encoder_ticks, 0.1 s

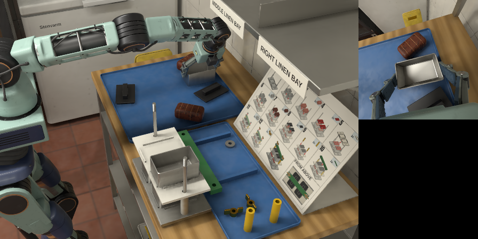R joints 15 77 47 48 -18 62 -83, 703 166 47, 0 50 -87, 100 0 0, 117. Torso joints 421. Base. Camera 102 -1122 970, 29 72 -64, 93 -37 0
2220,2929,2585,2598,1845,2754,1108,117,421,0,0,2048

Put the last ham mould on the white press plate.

2220,2929,2584,2599,1845,2750,1112,110,421,0,0,2048
